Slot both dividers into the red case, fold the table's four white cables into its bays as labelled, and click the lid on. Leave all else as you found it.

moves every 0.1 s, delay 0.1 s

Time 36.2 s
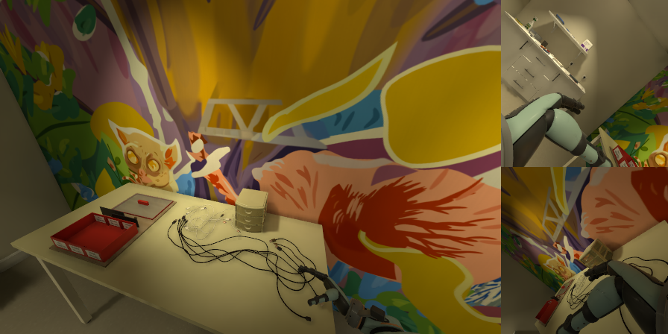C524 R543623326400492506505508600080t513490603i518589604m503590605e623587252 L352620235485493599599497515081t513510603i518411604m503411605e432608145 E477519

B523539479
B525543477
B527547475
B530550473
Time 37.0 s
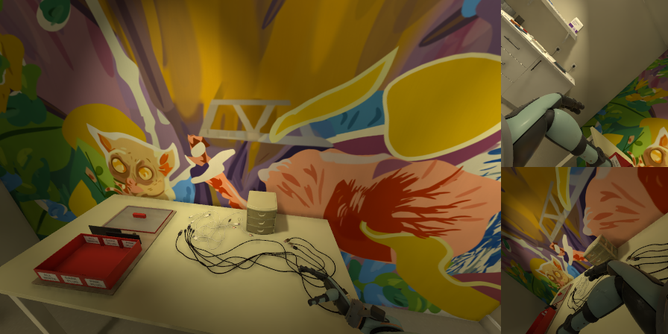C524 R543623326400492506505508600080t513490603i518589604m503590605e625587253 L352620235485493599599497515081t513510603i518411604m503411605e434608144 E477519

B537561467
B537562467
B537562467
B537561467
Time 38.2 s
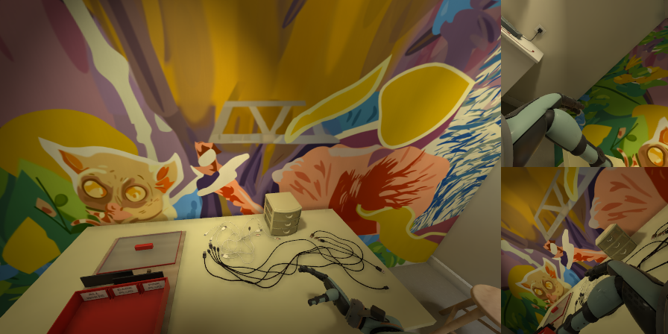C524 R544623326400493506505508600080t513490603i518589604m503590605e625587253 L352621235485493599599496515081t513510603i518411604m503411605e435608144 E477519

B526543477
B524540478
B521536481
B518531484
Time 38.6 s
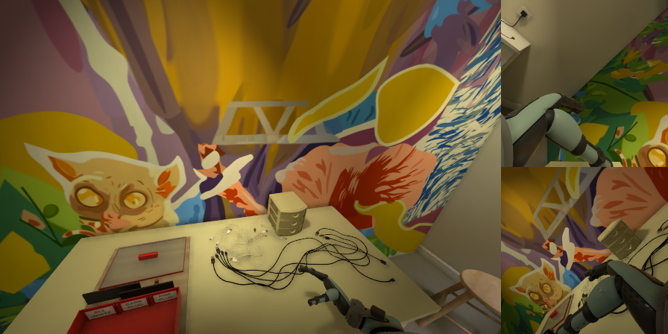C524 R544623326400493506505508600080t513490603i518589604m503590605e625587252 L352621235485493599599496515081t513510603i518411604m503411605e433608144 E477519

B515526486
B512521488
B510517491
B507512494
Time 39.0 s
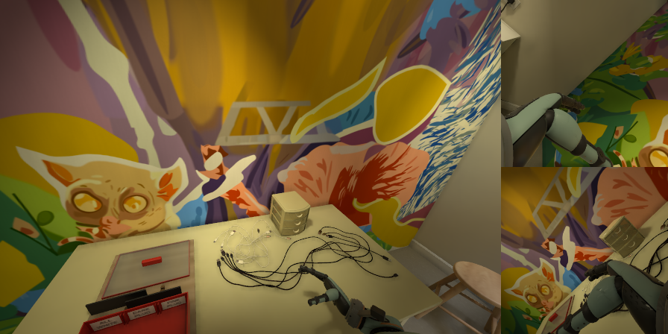C524 R544623326400493506505508600080t513490603i518589604m503590605e624587252 L352621235485493599599496515081t513510603i518411604m503411605e432608145 E477519

B503506496
hold
hold
hold
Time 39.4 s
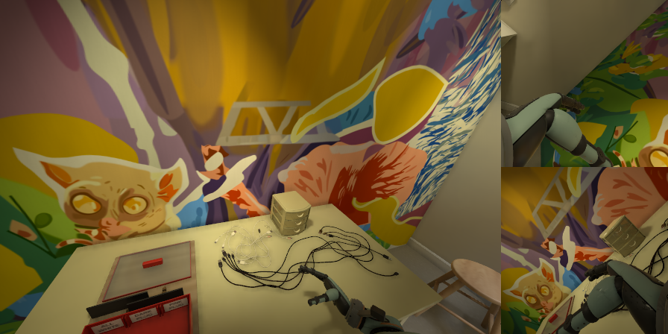C524 R544623326400493506505508600080t513490603i518589604m503590605e622587252 L352620235485493599599496515081t513510603i518411604m503411605e430608145 E477519

hold
hold
hold
R498499503501500498500
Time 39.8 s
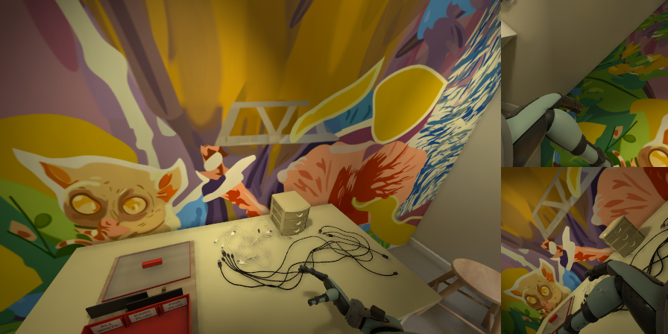C524 R544623326400492506505508600080t513490603i518589604m503590605e622587252 L352620235485493599599497515081t513510603i518411604m503411605e430608145 E477519

R495500510505501492500
R490502520510502484500e496505513
R484502530515502476500e494505522
R480502538520501468500e492506528
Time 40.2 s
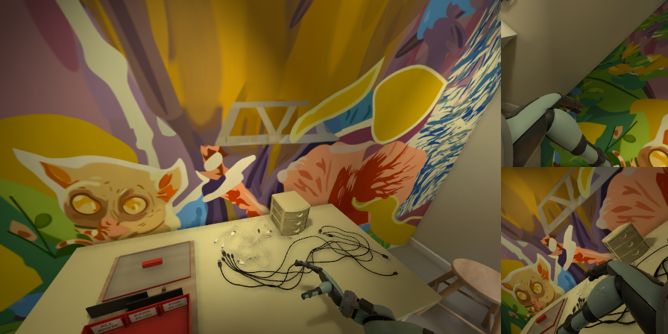C524 R540624333401509507507495600080t513490603i518589604m503590605e621588255 L352620235485493599599497515081t513510603i518411604m503411605e430608145 E477519

R478500543523499462500e489506533
R477497545524496456500
R479491544525492452500e485501539
R483485540525488451500e483498540
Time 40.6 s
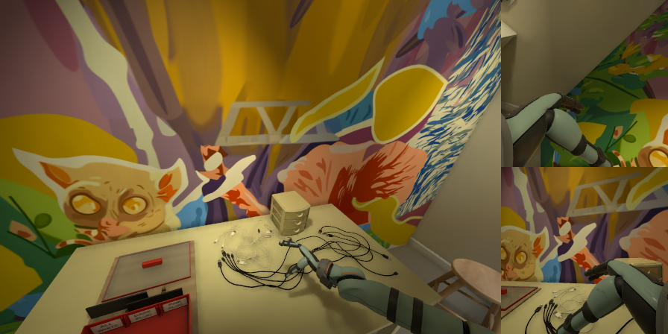C524 R530626354427566518483458589080t513490603i518589604m503590605e614591274 L352620235485493599599497515081t513510603i518411604m503411605e430608145 E477519

R485480532523484451500e482495539
R489475526522481453500e482492537
R493472519520479457500e484489533
R496471514517478462500e485488529
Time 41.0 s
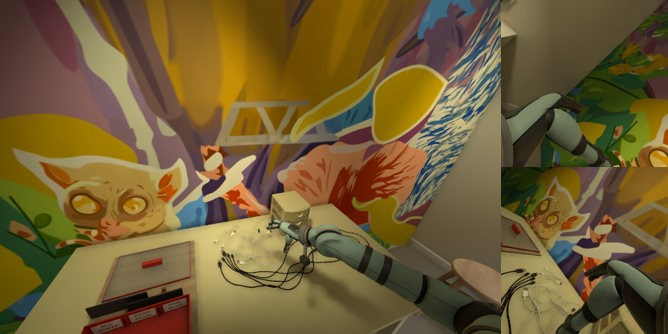C524 R527619366472591530437459566080t513490603i518589604m503590605e609589286 L352620235485493599599497515081t513510603i518411604m503411605e430608145 E477519

R498473509513481469500e487489523
R500478505510485478500e491491516
R500485503506490486500e494494510
R501492501503496493500
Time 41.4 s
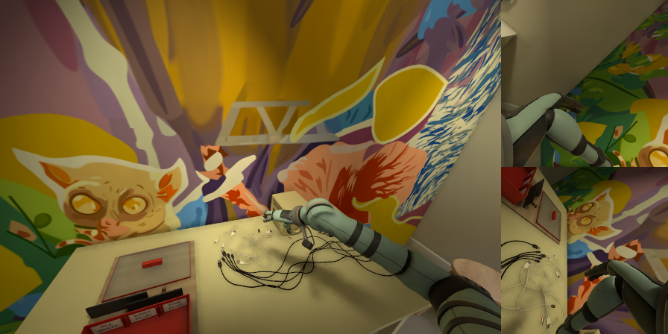C524 R527609370501590544410482539080t513490603i518589604m503590605e603584296 L352620235485493599599497515081t513510603i518411604m503411605e430608145 E477519

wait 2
R500499499
hold
R500498499
R500497498
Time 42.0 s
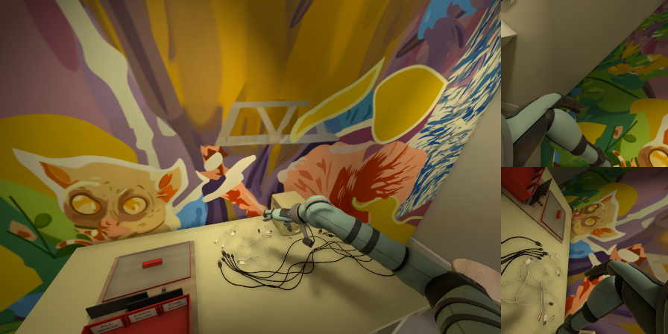C524 R527608370503589545409485537080t513490603i518589604m503590605e602583297 L352620235485493599599497515081t513510603i518411604m503411605e430608145 E477519

hold
hold
hold
L501499502500501500500
L504501512500503499500
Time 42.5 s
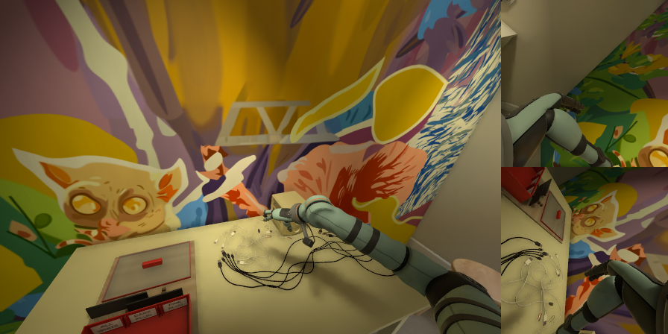C524 R527608370503589545409484537080t513490603i518589604m503590605e602583297 L352620235485493599599497515081t513510603i518411604m503411605e430608145 E477519

L509505529499508498500
L516507547498513497500
L524508564497518496500
L534506577495523497500
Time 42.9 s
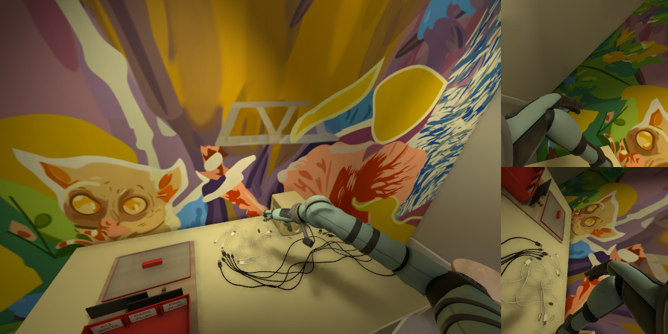C524 R527607370503589545409484537080t513490603i518589604m503590605e602583298 L358623252500495600600493500081t513510603i518411604m503410605e425611150 E477519

L545503585493527499500
L556499588491531501500
L564496586489534505500
L569493578487535511500
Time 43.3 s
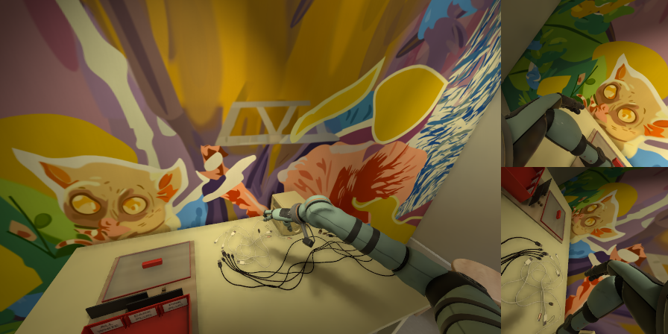C524 R527608370503589545409485537080t513490603i518589604m503590605e603583297 L381625289541505591591491460081t513510603i518411604m503410605e412618169 E477519

L569492567484535516500
L564493555482534521500
L553494542482531526500e458469566
L538495531482527530500e462461563
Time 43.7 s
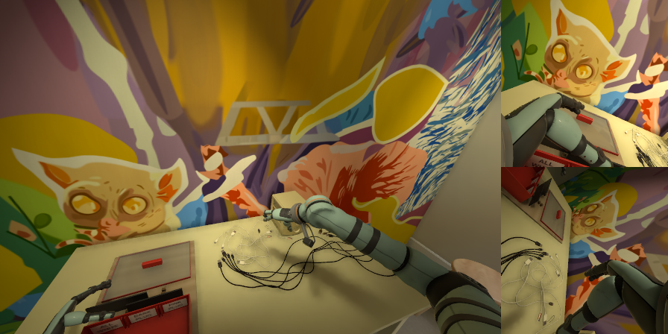C524 R527607370503589545409485537080t513490603i518589604m503590605e603583297 L411624316573539556562496421081t513510603i518411604m503410605e394614196 E477519

L521495523483522533500e469455558
L503492516484517535500e475451552
L488488512485513535500e481450545
L478484509487509533500e486452537
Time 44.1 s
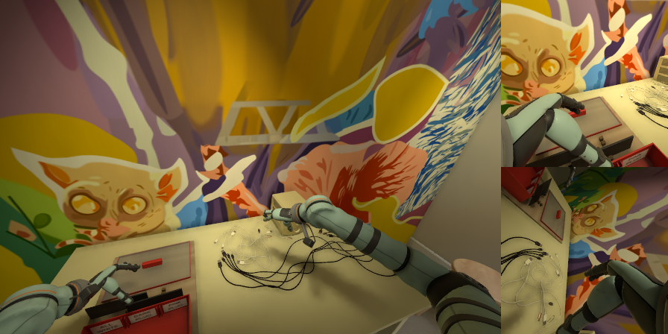C524 R527607370503589545409485537080t513490603i518589604m503590605e603583296 L417624325554582520536499407081t513510603i518411604m503410605e381596221 E477519

L472480507489505530500e490455530
L471478505492502527500e493460523
L472478503494501522500e496466517
L477481501495500517500e498474512
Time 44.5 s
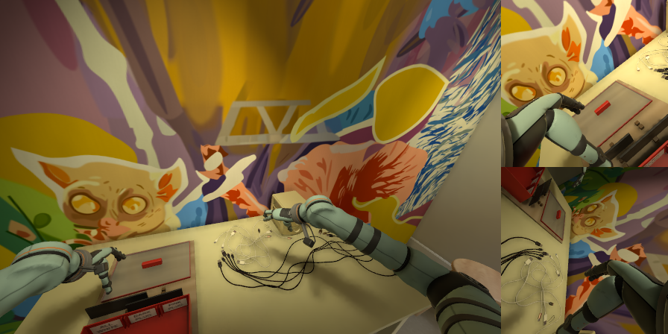C524 R527607370503589545409484537080t513490603i518589604m503590605e603583296 L402616328511599503530499405081t513510603i518411604m503410605e375573235 E477519

L484485500497499512500e499483508
L491491499498499506500
hold
L500498499
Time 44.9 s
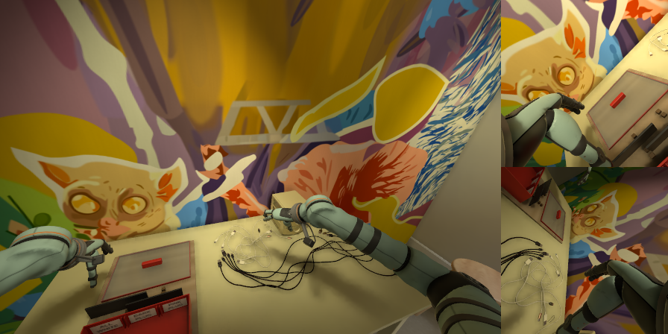C524 R527607369503589545409484537080t513490603i518589604m503590605e603583296 L397612328500600500531500405081t513510603i518411604m503410605e375568236 E477519

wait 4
L500498498
L500497498
hold
hold
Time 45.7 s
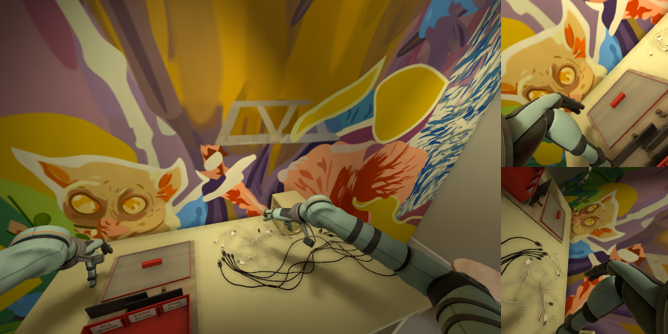C524 R527607369503589545409484537080t513490603i518589604m503590605e603583296 L397611328500600500531499405081t513510603i518411604m503410605e375568236 E477519

Lt500498501i500502501m500502500
Lt502490502m500514501
Lt503482503i501513504m500517501
Lt503476502i501517504m499515501
Lt503477500i500517503m500513500
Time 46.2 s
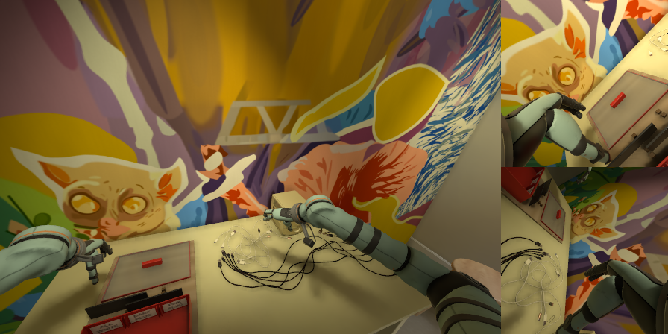C524 R527607369503589545409484537080t513490603i518589604m503590605e603583296 L397611328500600500531499405064t515498606i518418607m503424606e375568236 E477519

Lt502482499i500513501m500513500
Li500507500m500512499
Li500505500m500512499
Lt500498499i500505499
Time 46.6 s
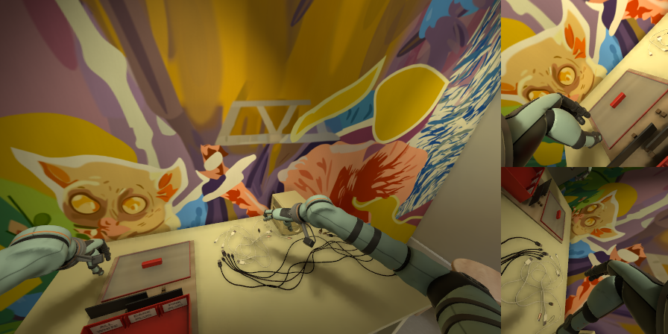C524 R527607369503589545409484537080t513490603i518589604m503590605e603583296 L397611328500600500531499405028t517477605i518434608m503439606e375568236 E477519

Li500505499
Li500504499
Li499505499
R500499499 L500499499i499505498
R500504499e501498503 L500504499e501508501
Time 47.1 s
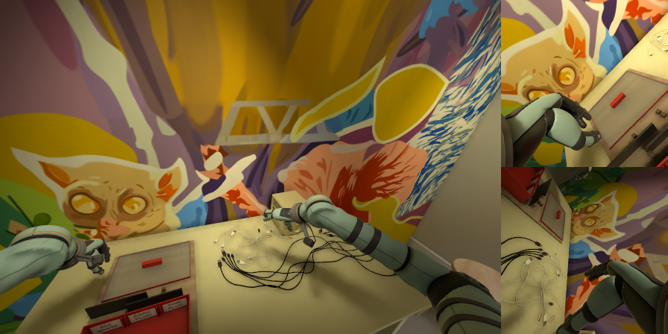C524 R527607369503589545409484537080t513490603i518589604m503590605e603583296 L397611328500600500531499405020t517476605i518441607m503445605e375568236 E477519

R500512499499500500500e504499505 L500513499i500503499e499519502
R499520499e505504506 L500521499e498527503
R499525500e504508506 L499526500e497530503
R500524500e504510505 L499524500e497529503
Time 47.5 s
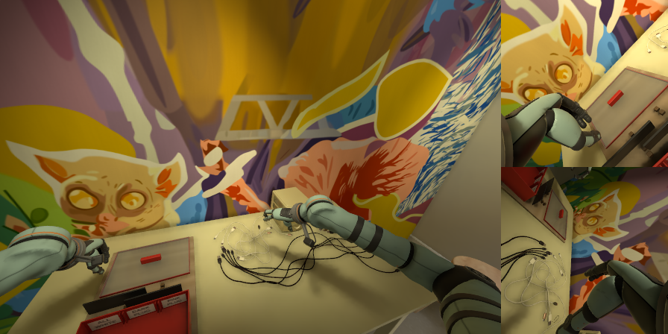C525 R528608367503590544409485538080t513490603i518589604m503590605e605578296 L398613326501600499531499405018t517476605i518446606m503445605e375570235 E477519

R500521499e503510505 L500521498500500500500e496527503
R500518498e503510505 L500518498e496525504
R501517498e502510505 L501517499e496524505
R500516498e502508506 L501516499e496524504
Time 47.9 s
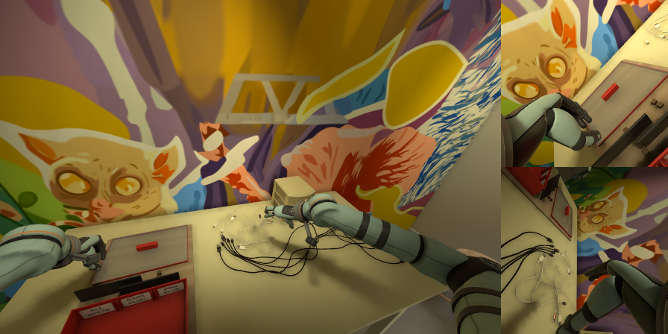C528 R531608362504590544409485538080t513490603i518589604m503590605e610571292 L401612320500600499531499405018t517476605i518446606m503445605e376571230 E477519

R500513499e502504506 L500513498e495522504
R500506499e503499505 Le494517504
R500499498e502496503
R500496498501500500500 L500496499501500500500
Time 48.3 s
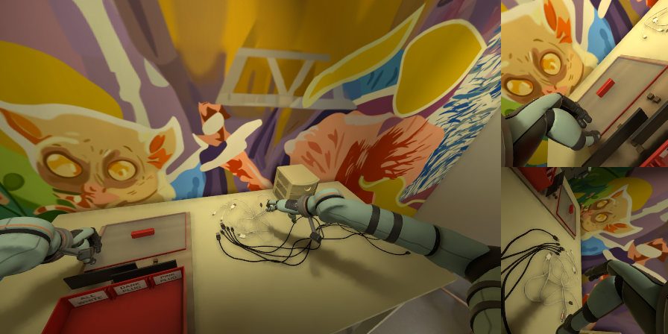C530 R533603356504590544409485538080t513490603i518589604m503590605e614561288 L403607315500600499531499405018t517476605i518446606m503445605e375569226 E477519

R501497498
hold
L500501499
E506506
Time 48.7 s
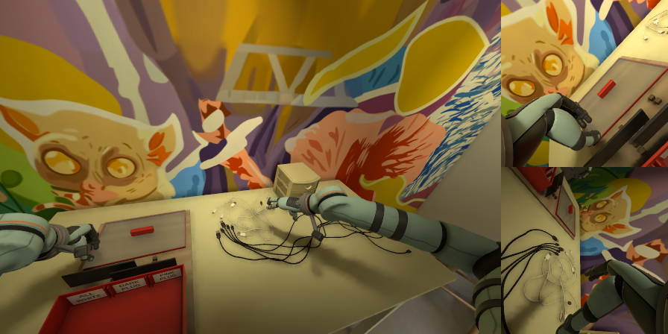C530 R534602356504589545409484538080t513490603i518589604m503590605e614559288 L403606315500600500531500405018t517476605i518446606m503445605e375568226 E477519

E526527
E555556
E579581
E585587
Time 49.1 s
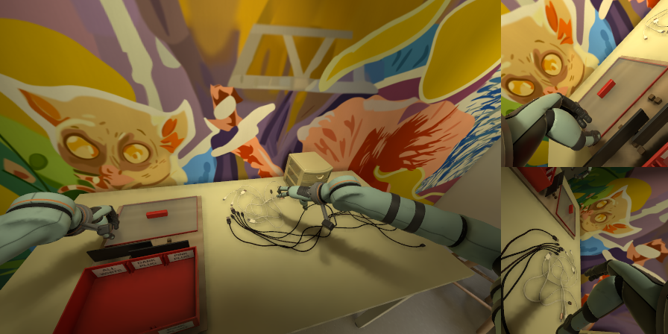C539 R551598351510589544415484550080t513490603i518589604m503590605e622556273 L416602328500600500518500402018t517476605i518446606m503445605e377565244 E485527

E569570
hold
hold
hold
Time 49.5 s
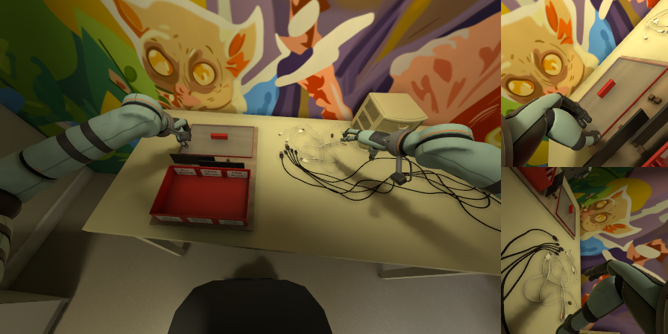C556 R583592338521589540431485571080t513490603i518589604m503590605e630550243 L447597351500600500491500400018t517476605i518446606m503445605e386559281 E501543

hold
hold
hold
hold
L500504498t496500500i500502500
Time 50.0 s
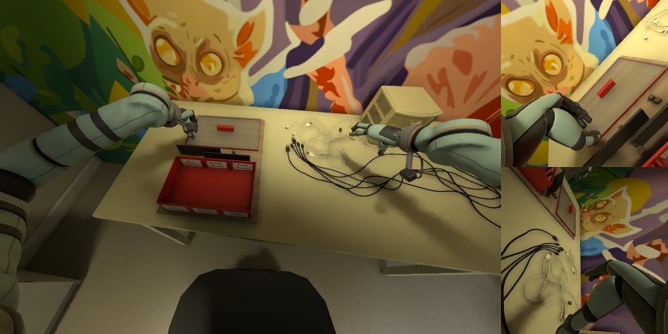C556 R584592337521589540432485572080t513490603i518589604m503590605e630550242 L448596352500600500490500401018t517476605i518446606m503445605e387559282 E502544

L500509497500500501500t496493498i500506498m500503499
L500514496t496498500i500501500m500502500
L500516495t499495499i500504499m500502499
L500514496t501489497i500507498m500504499
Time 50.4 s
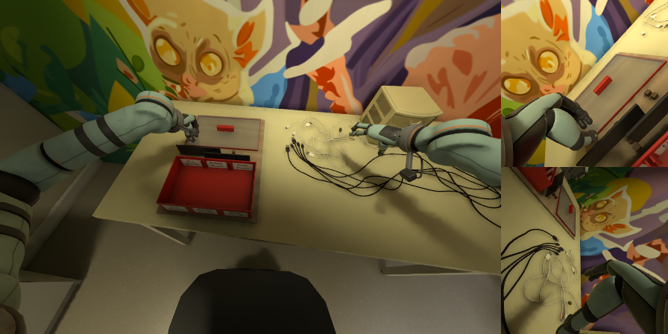C556 R584592337521589540432485572080t513490603i518589604m503590605e630550242 L448602351499600500490500401012t513473604i518449605m503447605e387561282 E502544

L500511497t500501500i500499500m500500501
L500506498t499504501i500496501m500499501
hold
hold
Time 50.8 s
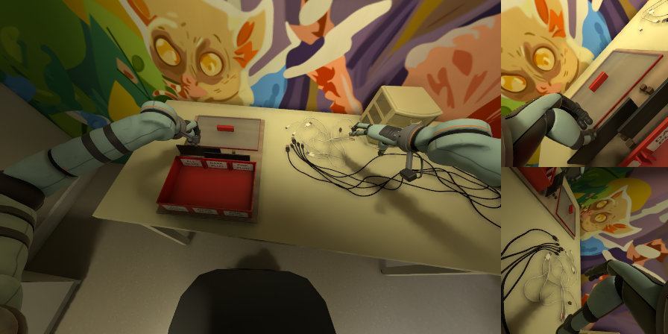C556 R584592337521589540432485572080t513490603i518589604m503590605e630550242 L449606350500600500490500401010t513472604i518449605m503448605e387564281 E502544

hold
hold
L500504499
L500509498
L499510498
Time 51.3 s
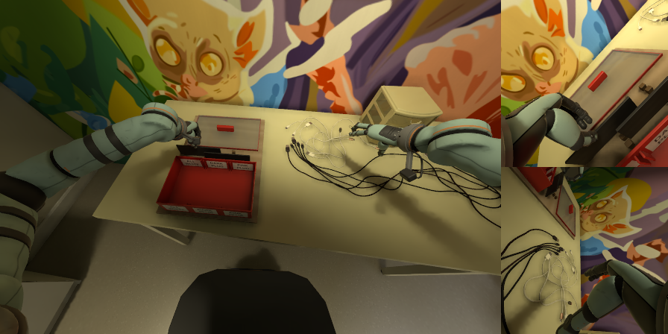C556 R584592337521589540432485572080t513490603i518589604m503590605e630550242 L449608350500600500490500401013t512474604i518448605m503447605e387564281 E502544

L499509499
L500507499
L500506499
hold
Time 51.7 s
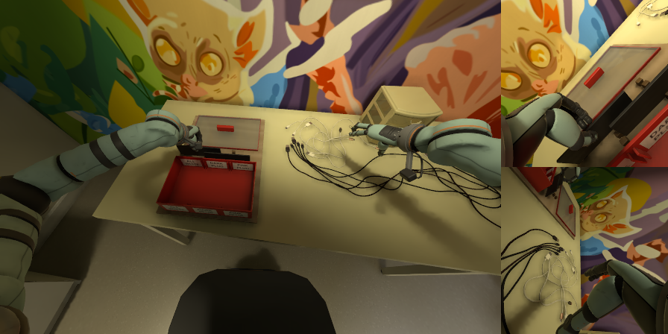C556 R584592337521589540432485572080t513490603i518589604m503590605e630550242 L449612350499600500490500401013t512474604i518448605m503447605e388567280 E502544

hold
hold
Lt502485497i500510498m500506500
hold
hold
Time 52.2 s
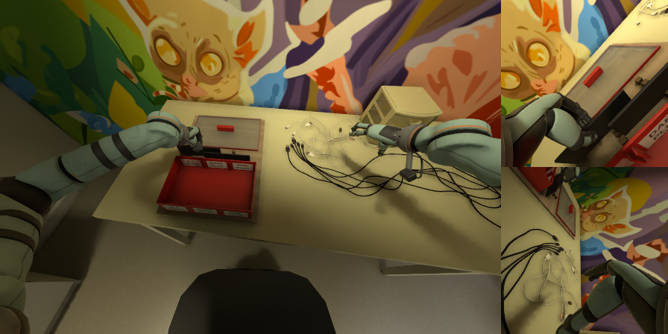C556 R584592337521589540432485572080t513490603i518589604m503590605e630550242 L449612350499600500490500401009t513471604i518450605m503448606e388567280 E502544

Lt502489497i499509497
Lt502484494i499512495m501504498
Lt503479492i499513494m501506497
Lt503477489i499515493m501507496
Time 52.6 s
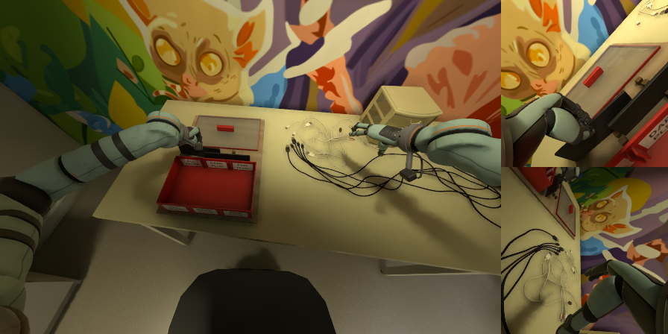C556 R584592337521589540432485572080t513490603i518589604m503590605e630550242 L449612350499600500490500401000t514464604i518453605m503451606e388567280 E502544

Lt504475487m500509496
Lt504472483m500510494
hold
hold
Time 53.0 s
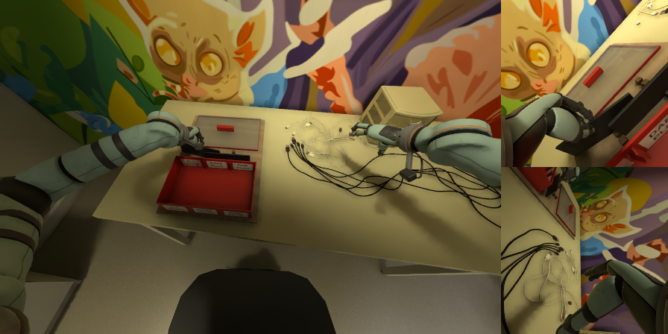C556 R584592337521589540432485572080t513490603i518589604m503590605e630550242 L449612350499600500490500401000t514463604i525455605m504451606e388567280 E502544

L499494499
L499487499500501500500
L500478499500503500500
L500471499500505500500
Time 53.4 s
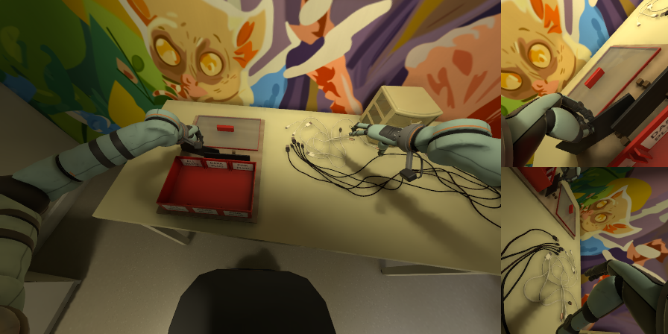C556 R584592337521589540432485572080t513490603i518589604m503590605e630550242 L449609350499600500489500401000t514463603i524455605m504450606e387565280 E502544

L500467497500509500500
L500467495500513500500
L501474490499518500500
L501483484499522500500
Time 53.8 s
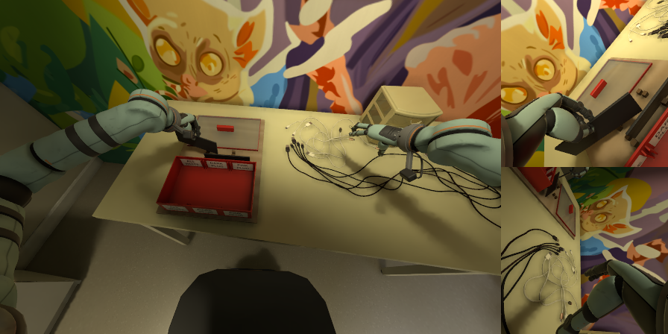C556 R584592337521589540432485572080t513490603i518589604m503590605e630550242 L449596349499600500473500404000t514463603i524454605m504450606e384557280 E502544

L502491479500525499500
L502496476500526499500
L502499474499527500500
L503499474499528500500
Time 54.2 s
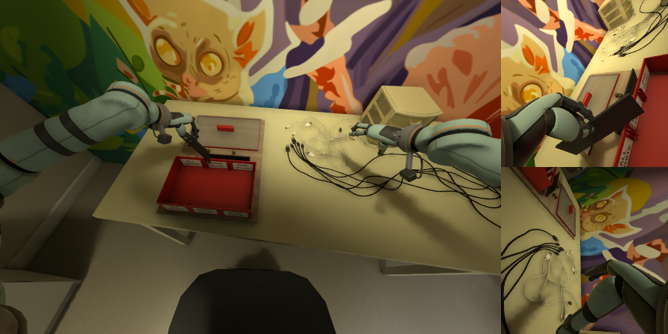C556 R584592337521589540432484572080t513490603i518589604m503590605e630550242 L450593340499600500439500421000t514463603i524454605m504450606e378555274 E502544

L503499475499528499500
L503499475499527499500
L502499474499527500500
L502500474499528500500
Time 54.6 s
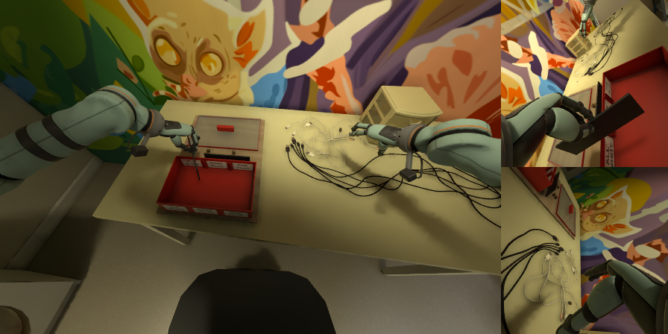C556 R584592337521589540432485572080t513490603i518589604m503590605e630550242 L451593330500600500414500448000t514463603i524454605m504450606e376555271 E502544

L503500475499528500500
L503499476499526500500
L502499479499522500500
L502500484500516500500
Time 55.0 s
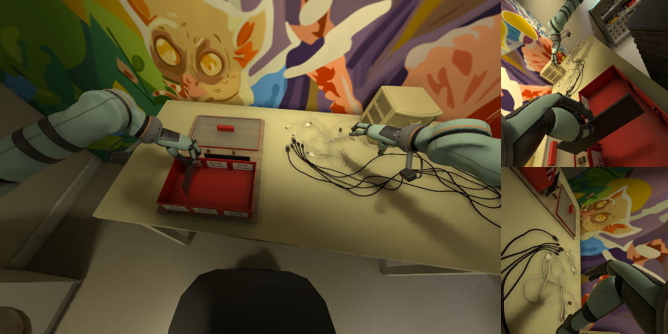C556 R584592337521589540432485572080t513490603i518589604m503590605e630550242 L453593318499600500400499491000t514463603i524454605m504450606e376556270 E502544

L501499491500509500500
hold
hold
L500499499499500500500
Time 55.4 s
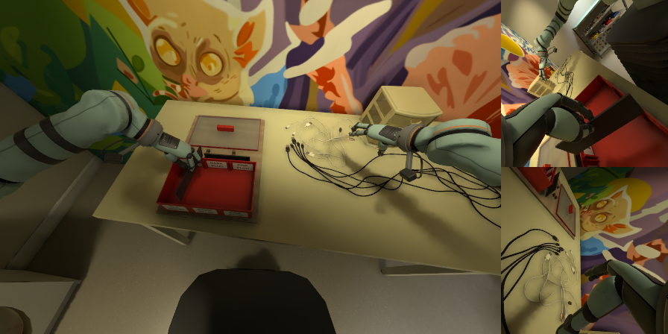C556 R584592337521589540432485572080t513490603i518589604m503590605e630550242 L453593315499600500400499502000t514463603i524454605m504450606e376556271 E502544

hold
hold
L498502499500496496500
L497505499500492493500
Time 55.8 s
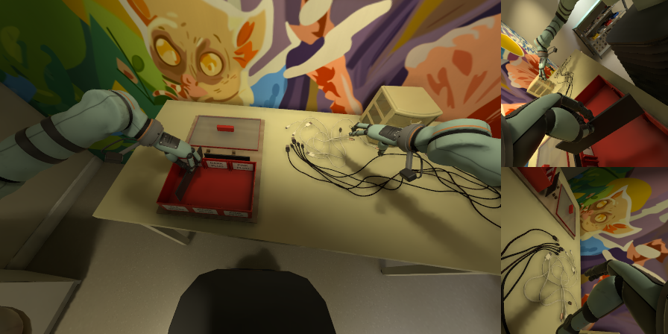C556 R584592337521589540432485572080t513490603i518589604m503590605e630550242 L453593315499600499400499502000t514463603i524454605m504450606e376556271 E502544

L497506499499491492500
L497506499499492492500
L498504500500495495500
hold
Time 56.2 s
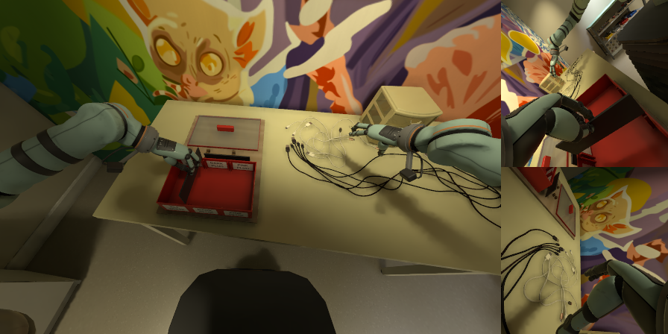C556 R584592337521589540432485572080t513490603i518589604m503590605e630550242 L453596316512599499401512489000t514463603i524454605m504450606e373560264 E502544

hold
hold
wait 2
L500499499500500499500
L500500499499499499500
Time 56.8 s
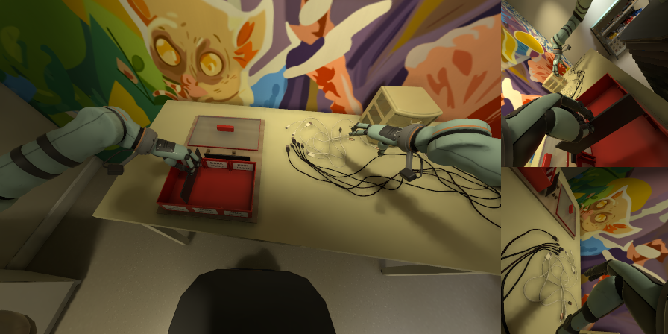C556 R584592337521589540432485572080t513490603i518589604m503590605e630550242 L453596316512599499401512489000t514463603i524454605m504450606e373560264 E502544

L500501499
L500503499
L500504499
L500504499
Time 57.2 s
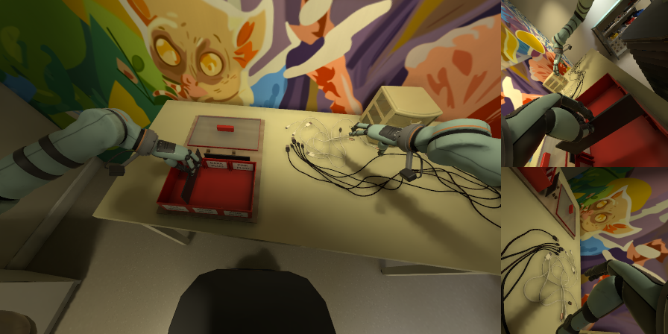C556 R584592337521589540432485572080t513490603i518589604m503590605e630550242 L453598316513599498402513488000t514463603i524454605m504450606e373561264 E502544

L500503499
L499502499
hold
hold
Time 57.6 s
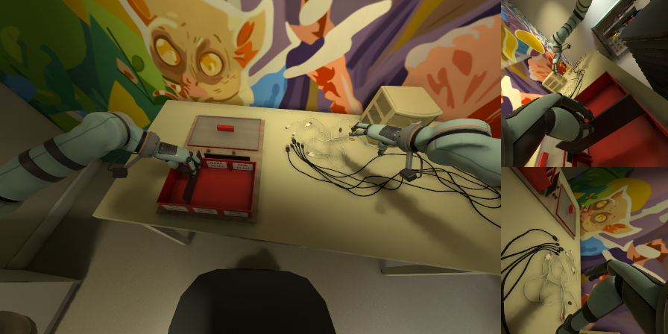C556 R584592337521589540432485572080t513490603i518589604m503590605e630550242 L453599316513599498402513488000t514463603i524454605m504450606e374562263 E502544

L500499499
hold
L500502499
L500508499
L500514499
